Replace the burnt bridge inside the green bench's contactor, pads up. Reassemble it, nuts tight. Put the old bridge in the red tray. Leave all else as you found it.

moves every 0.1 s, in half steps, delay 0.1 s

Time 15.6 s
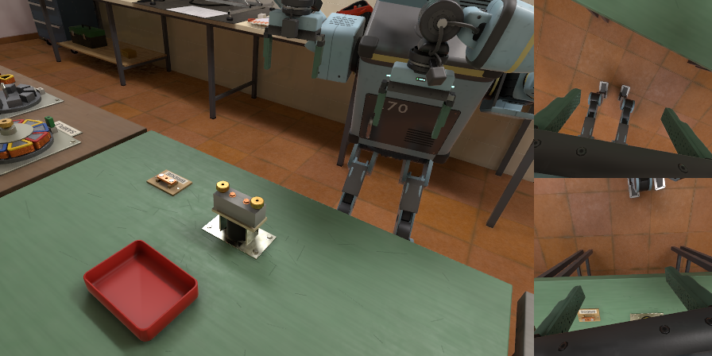C535 R513567452501600500592499462110e492513526 L574581411500600500408500539110e649538395

hold
B503498499
B510494496
B520489492
B529483489
B537478486
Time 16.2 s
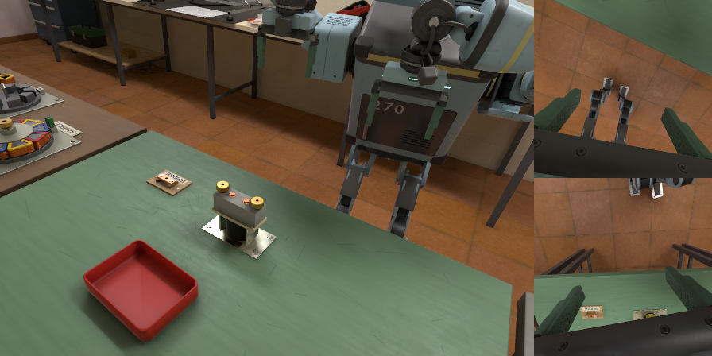C535 R505567449500600500591499460110e485513523 L565581407500600500409500541110e639538389

B544474483
B550471481
B554469479
B556468478
B556467478
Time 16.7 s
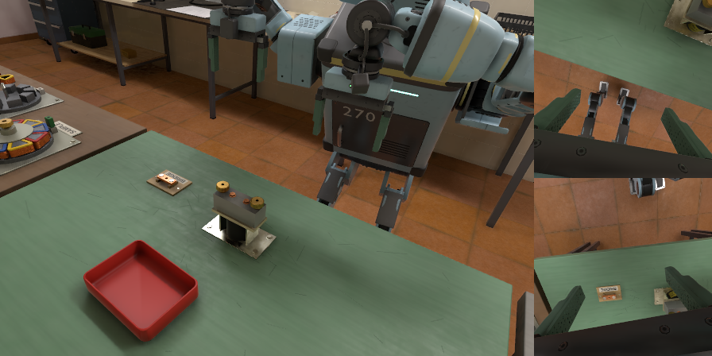C535 R475567438501600500588499453110e461513514 L531581391500600500412500547110e604538368

B555467479
B551470480
B546473482
B540477484
B532481487
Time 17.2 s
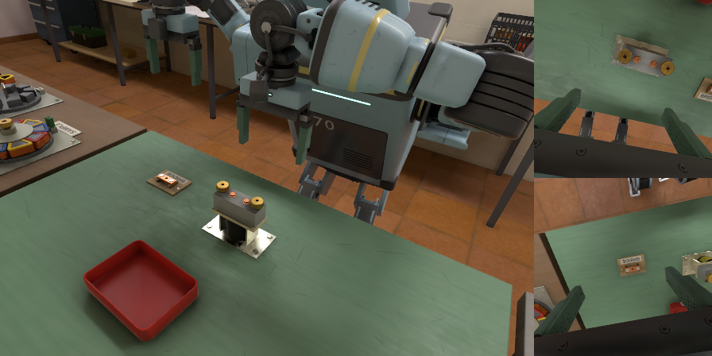C535 R444567431501600500584499446110e436513507 L497581380500600500416500554110e568538351

B524486491
B515492494
hold
hold
hold
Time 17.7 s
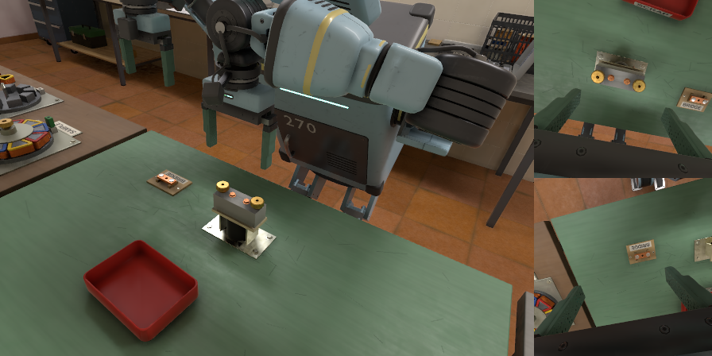C535 R437567429501600500583499445110e430513506 L488581377500600500417500555110e558538347

hold
hold
hold
hold
L504500501500502500460
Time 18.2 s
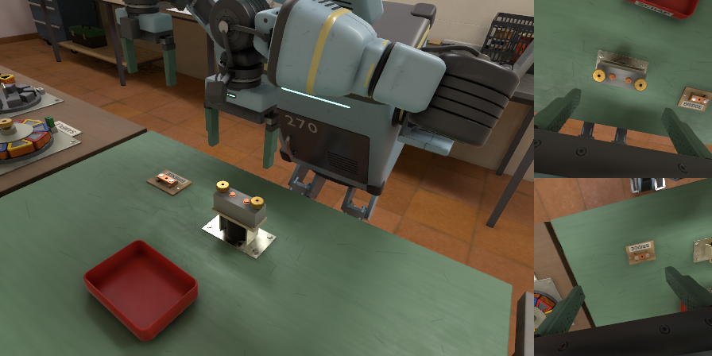C535 R437567429501600500583499445110e430513506 L489581377500600500417500555110e559538347

L515500494500512500460
L528502486500528500460
L539502479500558500460
L545502478500584500470
L546504476500594500500e540522477
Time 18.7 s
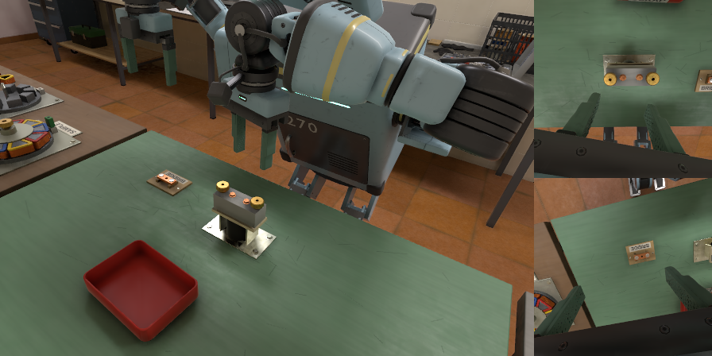C535 R437567429501600500583499445110e430513506 L497581373499600500446500584047e566543342

L546504476500596498500e549504483
L545502478500596498500e548498487
L547502478500598500500e549510485
L547502478500598500500e548504489
L546502476500596500500e548504491
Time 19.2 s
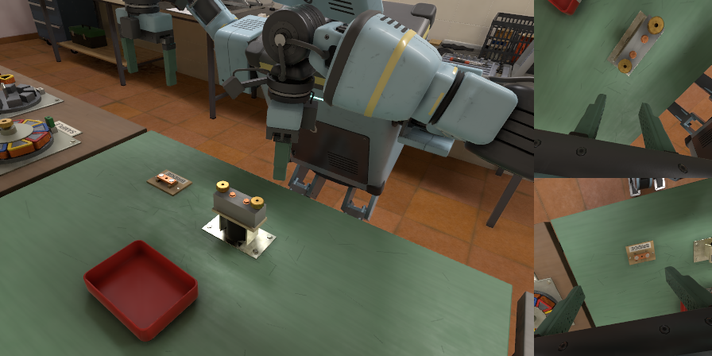C535 R437567429501600500583499445110e430513506 L510582367500600500535500594046e579544338

L545502478500596500500e547504493
L545504478500596500500e553504493
L545502478500596500500e549512493
L548502476500598500500e544524492
L546504476500596500500e544530492
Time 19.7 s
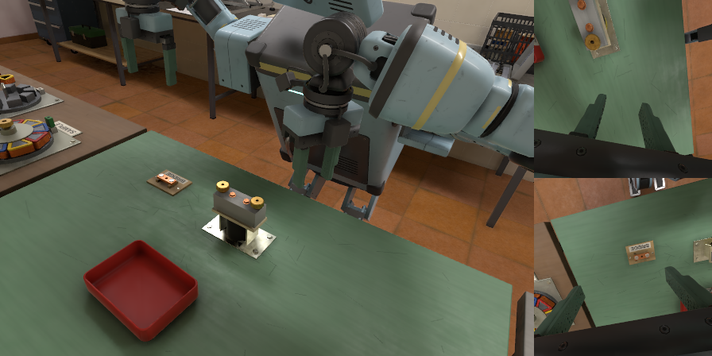C535 R437567429501600500583499445110e430513506 L522583361499600500596501529046e593548336

L545504478500596500500e543530494
L545502478500598500500e541524498
L547502478498598500500e544520500
L545504478498596500500e550506505
L543502478500590500500e550504507
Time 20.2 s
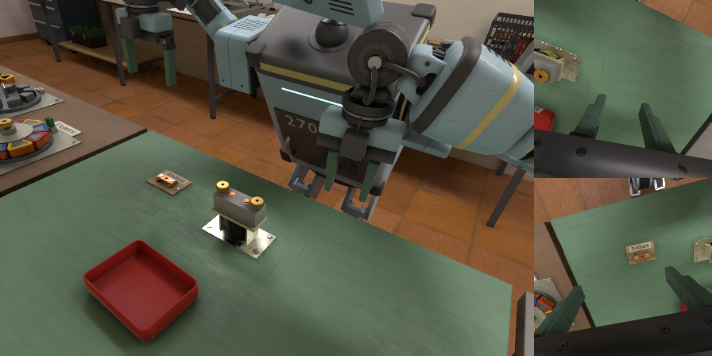C535 R437567429501600500583499445110e430513506 L535584354500600500582500442046e606554335

L537500481500566500500e541502508
L528504486500536498500e535492509
L517502492500516498500e525488508
L508500497500506500500e515488506
L502500498
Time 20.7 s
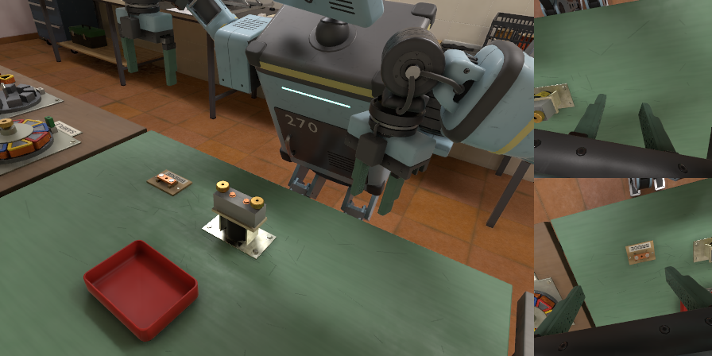C535 R437567429501600500583499445110e430513506 L542584351500600500557500418046e614552338

hold
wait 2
R500498502
R497498504500502500500
R495496505498504502500
R493494507498506502500
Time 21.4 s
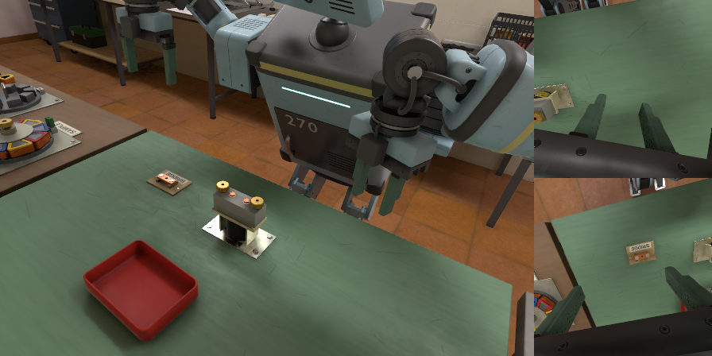C535 R436567430501600500583499444110e430513507 L542584351500600500557500418046e614552338

R492494511498508502500
R490492513497510504500
R490490515497510504500
R488490516495512503500
R487490518495514503500e510504528
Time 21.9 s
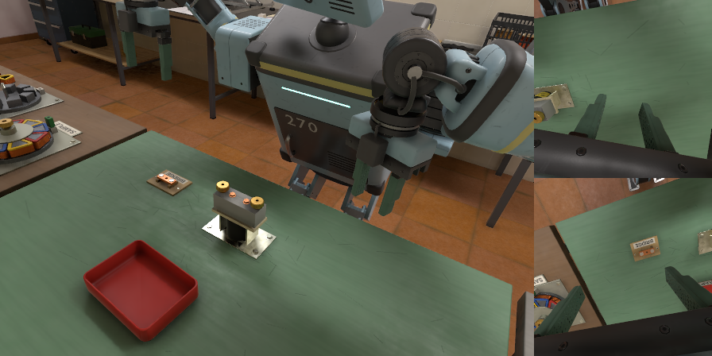C535 R434565433498600497578500437110e430515512 L542584351500600500557500418046e614552338

R487488520495516503500e512504528
R487486522494516503500e510508532
R485486524493516505500
R484488526493518505500
R484488528492520503500
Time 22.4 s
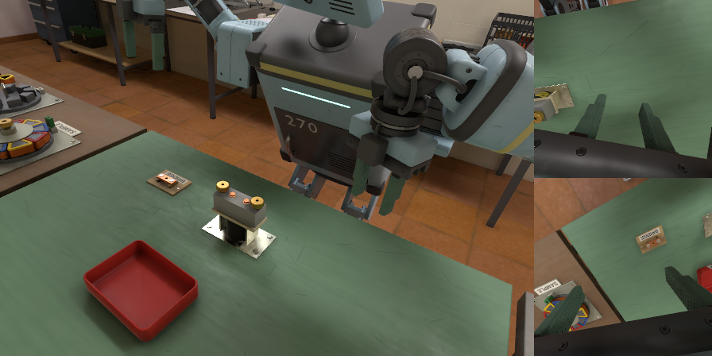C535 R430561439493599492567499426110e433518521 L542584351500600500557500418046e614552338

R486488528492522503500
R486490530492522503500e511518536
R486490530490522503500
R486490530490522501500
R486492530490522501500
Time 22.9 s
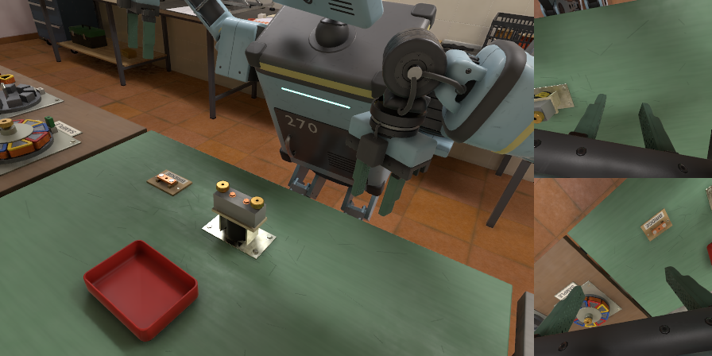C535 R426558447488598484551492414110e434525531 L542584351500600500557500418046e614552338

R488494531490524501500 L500500500
R490494529488524500500
R490496529488524500500
R490498527486524500500
R491498523486522498500
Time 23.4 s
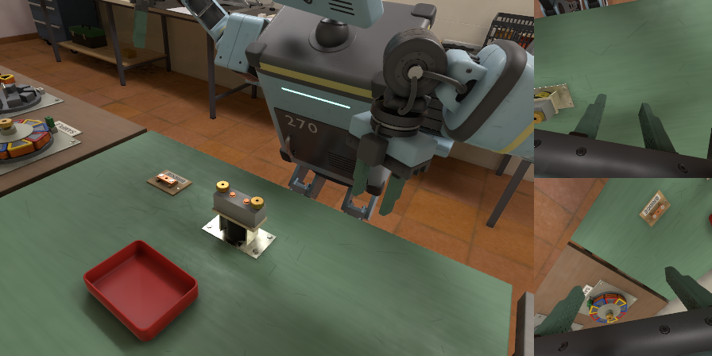C535 R423557455484596477530482406110e434535540 L542584351500600500557500418046e614552338

R493500521486522498500
R494500517486522498500e494542517
R494500515486520498500e488544510
R496502514486520498500e489544507
R497502510486520498500e488542502
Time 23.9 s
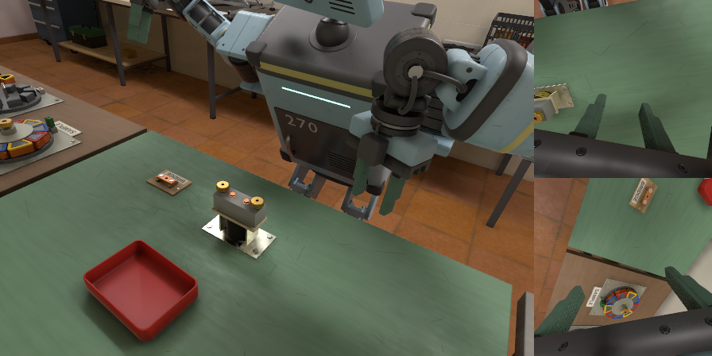C535 R421557460480592467511469406110e433547544 L542584351500600500557500418046e614552338

R497500506486518498500e484542498
R497498504486518498500e483538494
R500498500486518498500e483534492
R500496498486516500500e482532487
R501494496486516500500e478532483
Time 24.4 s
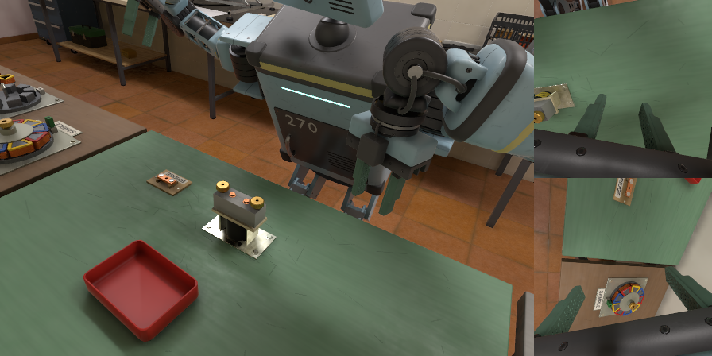C535 R421556461474587459494456410110e428558543 L542584351500600500557500418046e614552338

R503492494486516500500e480524481
R503490492486514500500e480522481
R503486490486514502500e475520474
R505484491488514502500e476512472
R506484489488514502500e479506477
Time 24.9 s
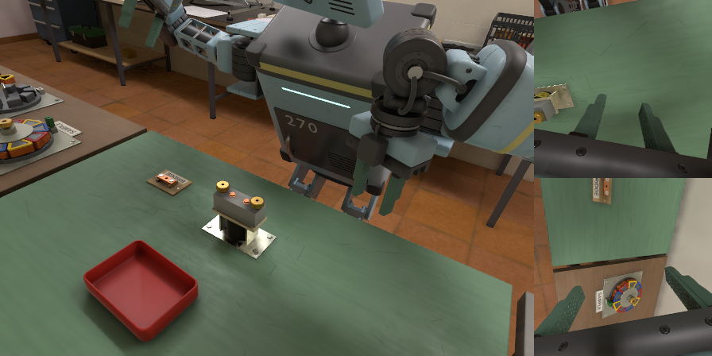C535 R422553458467581451482444419110e422564537 L542584351500600500557500418046e614552338

R508482489485514504500e481502475
R507478491485514506500e481498475
R509476491487514504500e482494473
R509476491487514504500
R509476491487512506500
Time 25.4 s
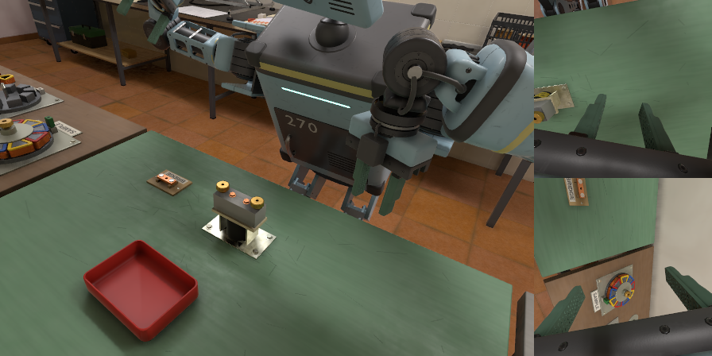C535 R424547456457573446474433430110e417562530 L542584351500600500557500418046e614552338

R513476480489508505500e484480468
R524490447499496494500e479466449
R532510418514484484500e473456434
R537522406523478479500e475452422
R539528411525478477500e481456421
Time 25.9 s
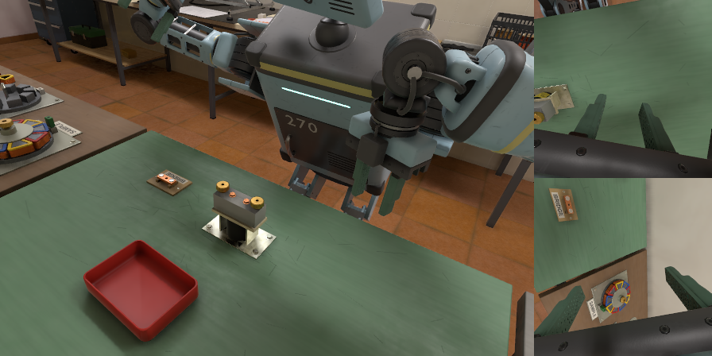C535 R430545442462575446473436429110e411553514 L542584351500600500557500418046e614552338

R539532421523482479500e484468427
R540534429523484481500e490470430
R542536433523486483500e494472430
R541536439522490485500e499470433
R540538447522492487500e503474436
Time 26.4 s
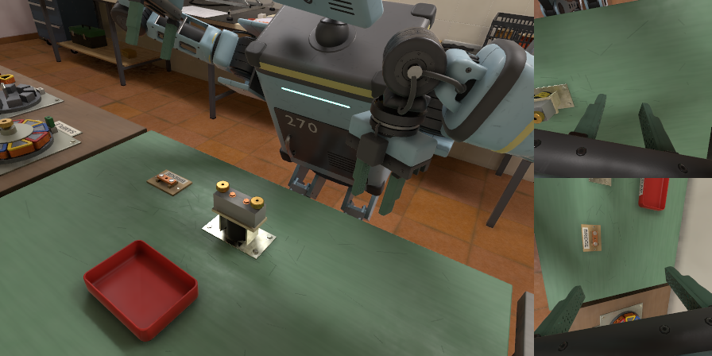C535 R441554422485591462475459412110e409544494 L542584351500600500557500418046e614552338

R539536453522494489500e505476438
R536536459520494489500e508478443
R534534462518496490500e509480449
R531534468517498492500e509486451
R528532470517498494500e509488453
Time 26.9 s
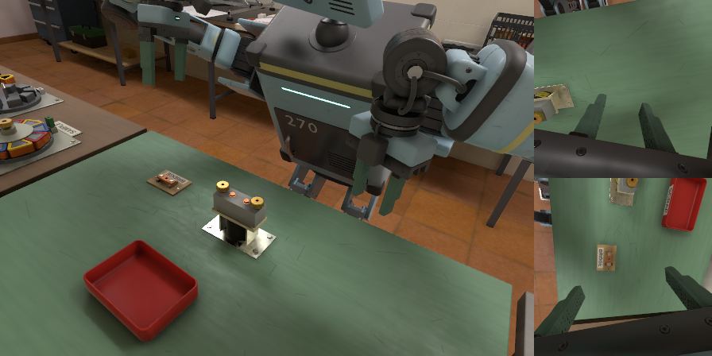C535 R452565410496598481476480405110e411538478 L542584351500600500557500418046e614552338

R526530473515500496500e510488457
R523528479513500496500e511490463
R519526482510500497500e510492469
R516522484510500497500e510492471
R514518488508500499500e508494475
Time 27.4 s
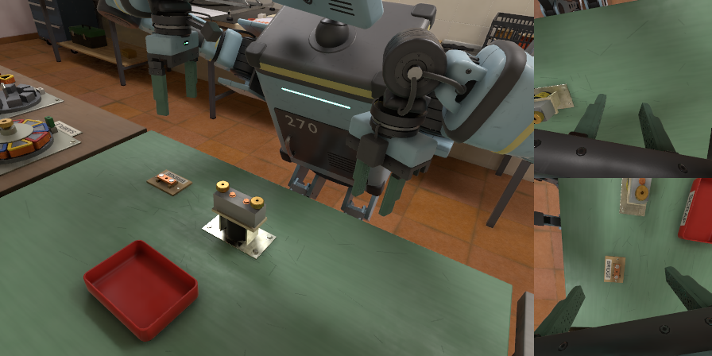C535 R458573404499600494476494403110e414535468 L542584351500600500557500418046e614552338

R512516490506500499500e507496481
R509514493506502499500e506496485
R507510495
R505504497502500500500
hold
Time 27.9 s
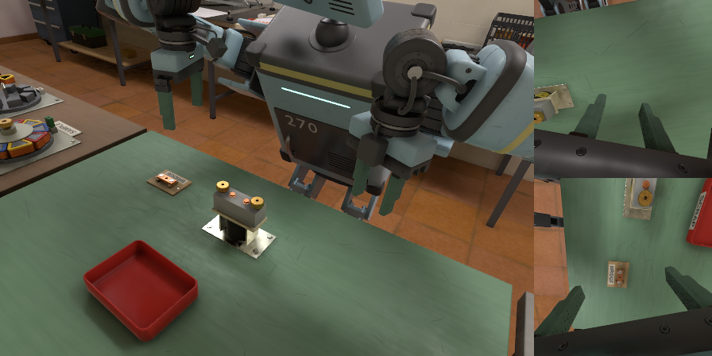C535 R461576402500600500475500403110e415534464 L542584351500600500557500418046e614552338

hold
R500502498500500500460
R510506489500500500460
R519510478500500500460
R532518462500500500460
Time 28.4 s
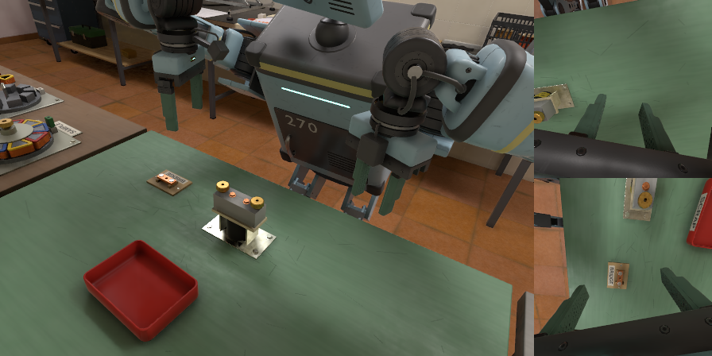C535 R462577400500600500475500403084e416534461 L542584351500600500557500418046e614552338

R543524450500500500469
R551530440e531496436
R553530439
R548526446
R536522457
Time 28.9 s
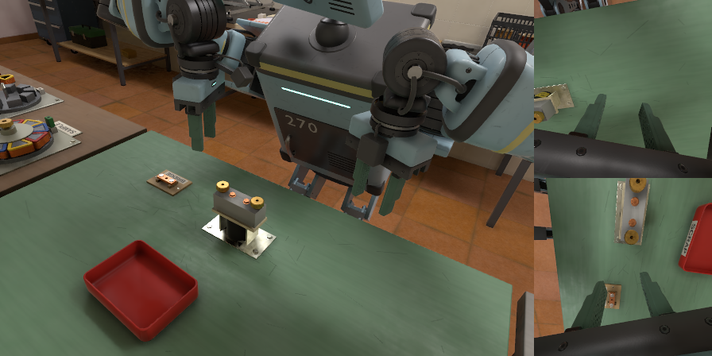C535 R475585386500600501476501403046e425534443 L542584351500600500557500418046e614552338

R524514471498500500500
R517508480
R510506489
R505504495
hold
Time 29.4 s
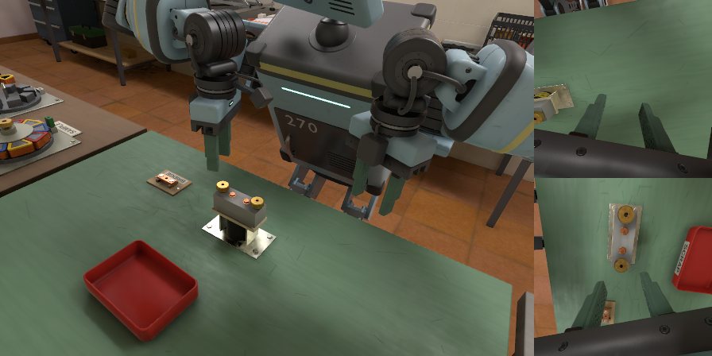C535 R481588379500600500476500403046e428535438 L542584351500600500557500418046e614552338

hold
hold
R502510500500510500497
R504522501500520500500
R506528501500526500500
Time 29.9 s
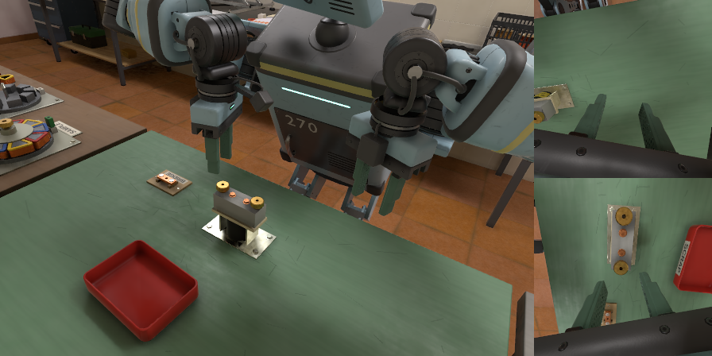C535 R481590379500600500468500405043e428536438 L542584351500600500557500418046e614552338

R506530501500526500500
R504534501500520500500e501504496
R502534500500514500500e501506496
R500528500e498508498
R500520500
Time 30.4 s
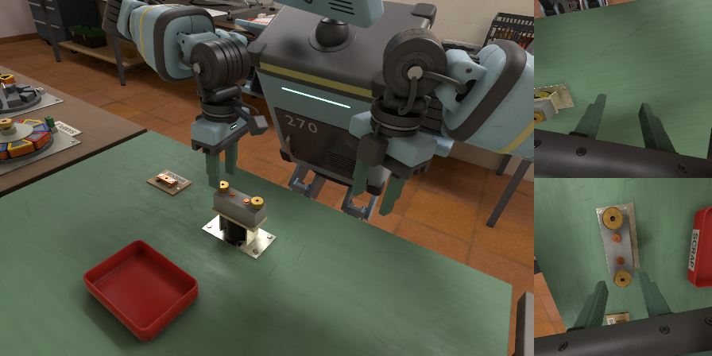C535 R482599379500600500453500412043e428538437 L542584351500600500557500418046e614552338

R500512500
R500508500
hold
hold
hold
R498506502498496500496
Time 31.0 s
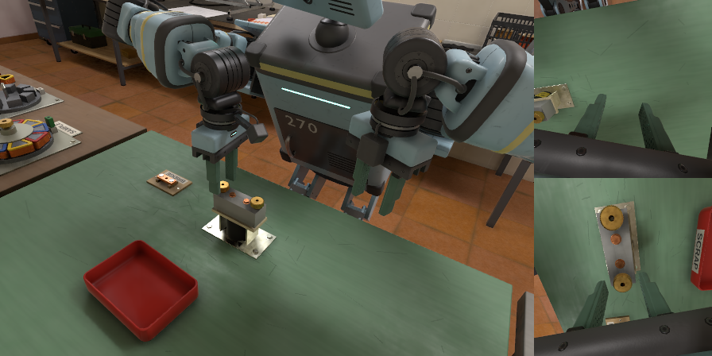C535 R482601380500600500454500411043e428539436 L542584351500600500557500418046e614552338

R498512502498494502500
R498512502498494502500
R500508502
R500504502500500500500
R500500500
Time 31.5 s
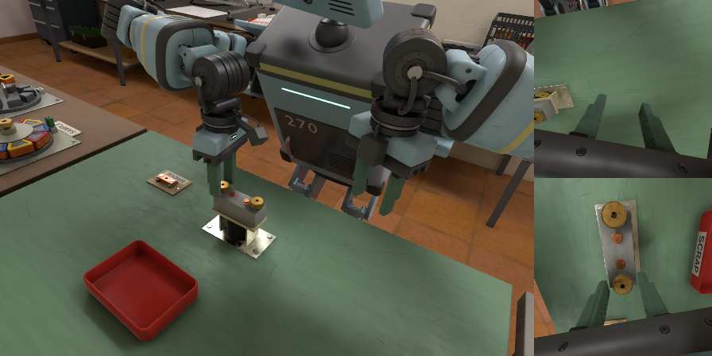C535 R482603380499600498457498410039e427540437 L542584351500600500557500418046e614552338

hold
R500500500500500500461
R500500500
hold
hold
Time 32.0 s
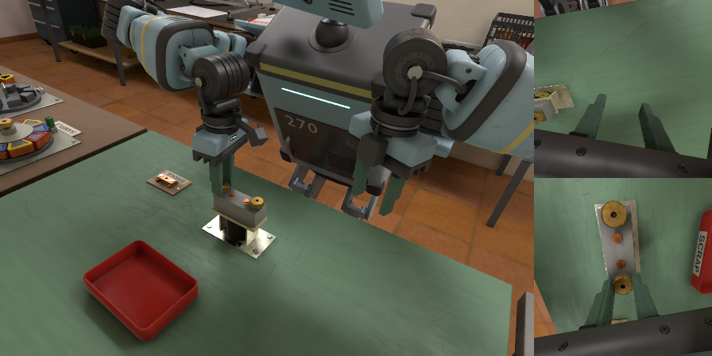C535 R482603380499600498457498410024e427540437 L542584351500600500557500418046e614552338

hold
R500500500500492500500
R500500500500478500500
R500500500500444502500
R500500500500410502500e494516497
R500500500500396502500
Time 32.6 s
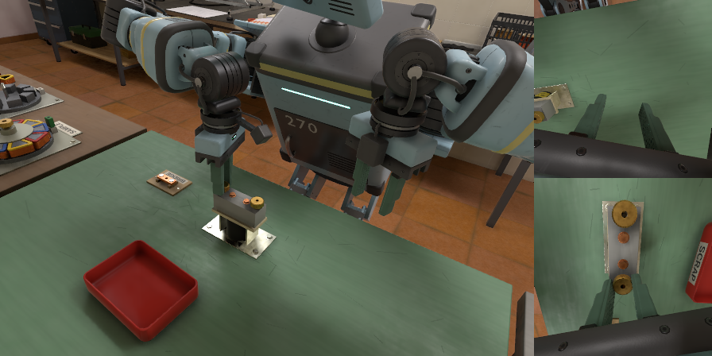C535 R482603380500600498486498401024e426542436 L542584351500600500557500418046e614552338

R500500500499392504500e497516495
R500500502499392504500
R500500502499392504500e499514496
R500500502500392502500
R500500502502392502500e499514496
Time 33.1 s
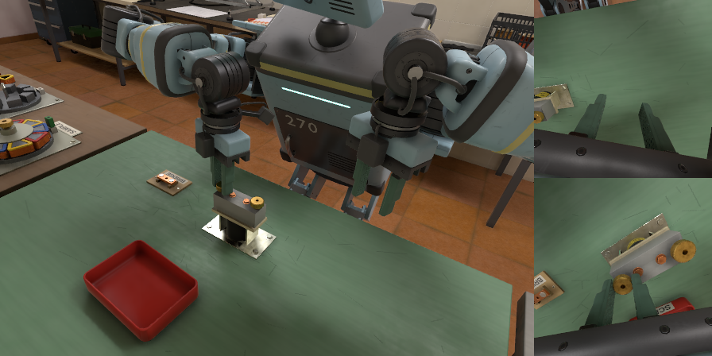C535 R482603380499600498577499436024e425547435 L542584351500600500557500418046e614552338

R500500502502392502500
R500500502501394504500
R497502504501394504500e496512499
R497502504501390504500
R497502504501390504500
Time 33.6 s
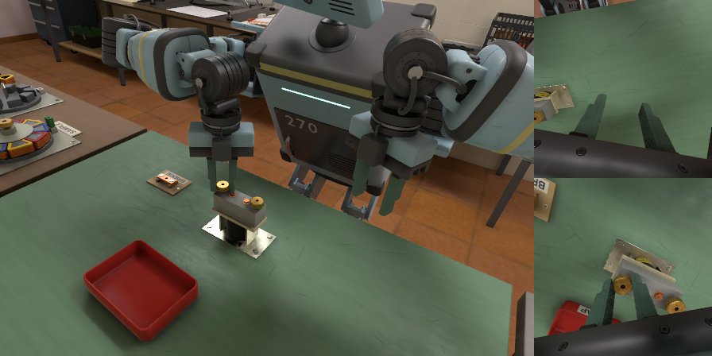C535 R482603380500600498595500532024e425552434 L542584351500600500557500418046e614552338

R497502504499392504500e501512496
R497502504499392504500
R496502501499394504500e500506498
R496502501499394506500
R496502501499392506500
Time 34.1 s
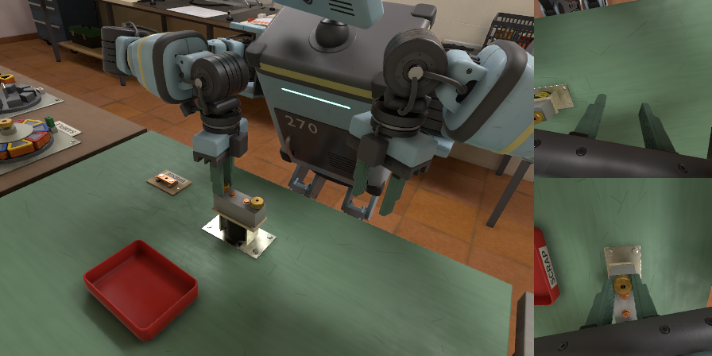C535 R482603380501600499522501598024e424555433 L542584351500600500557500418046e614552338

R496502501499392504500
R496502501499392504500e498510500
R496502501499392504500
R496502501499394504500e500508498
R496502501499392504500
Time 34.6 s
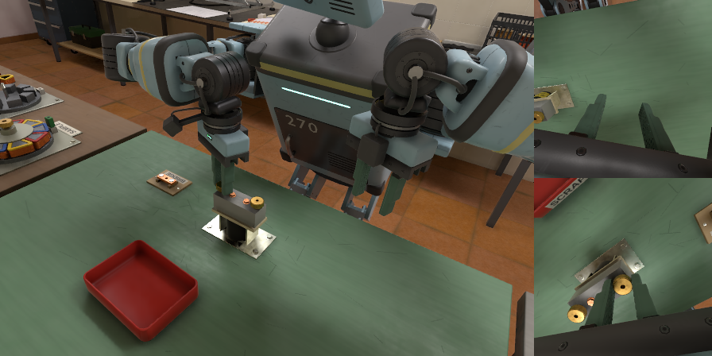C535 R482603380500600498428501570024e424558433 L542584351500600500557500418046e614552338

R496502501499392504500e498506502
R498502502502392502500
R498502502501392504500
R498502502501392504500e500506498
R498502502501400504500
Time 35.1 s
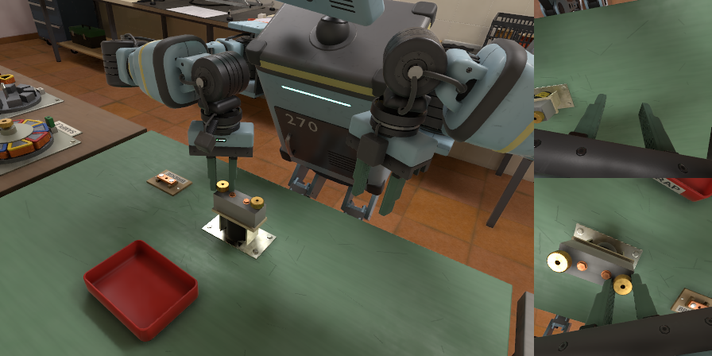C535 R482602380500600498403500475024e424561432 L542584351500600500557500418046e614552338

R498502500502438502500
hold
R498502500500498502500
R498502500500500502500
R498502502500508502511
